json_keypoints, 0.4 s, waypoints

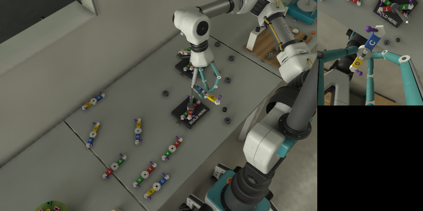R 333 -42 1063, -30 0 -95, 3 -100 -1, 21, tips 0 -36 199, 6 4 200, -5 4 200. Base. Camera -15 508 1936, 42 -35 -84, -70 -71 -6
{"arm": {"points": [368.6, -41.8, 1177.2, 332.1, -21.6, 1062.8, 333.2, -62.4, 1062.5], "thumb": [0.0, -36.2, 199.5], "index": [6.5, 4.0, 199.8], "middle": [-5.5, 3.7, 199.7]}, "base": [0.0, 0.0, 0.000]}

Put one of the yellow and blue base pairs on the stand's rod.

{"arm": {"points": [433.2, -94.9, 1191.4, 401.9, -72.2, 1077.0, 394.8, -97.3, 1077.0], "thumb": [0.0, -26.9, 197.7], "index": [3.9, -4.0, 197.8], "middle": [-2.2, -3.2, 197.4]}, "base": [-0.1, 0.1, 0.000]}
